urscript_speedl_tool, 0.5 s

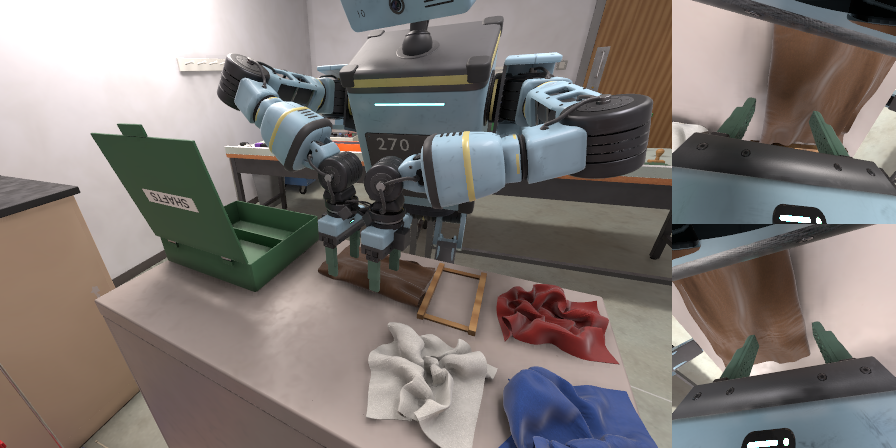R 0 381 589, 0 100 0, -58 0 -81, 76. L 84 381 531, 0 100 0, 59 0 81, 76. Base. Camera 420, -2 44 90, 100 5 0

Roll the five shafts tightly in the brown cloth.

speedl(in_tool([0.001, 0.000, 0.003, 0.00, 0.00, 0.00]), a=5) # right
rq_move(80) # right
speedl(in_tool([-0.001, -0.001, 0.004, 0.00, 0.00, 0.00]), a=5) # left
rq_move(79) # left
set_base([0.000, 0.000, 0.000])
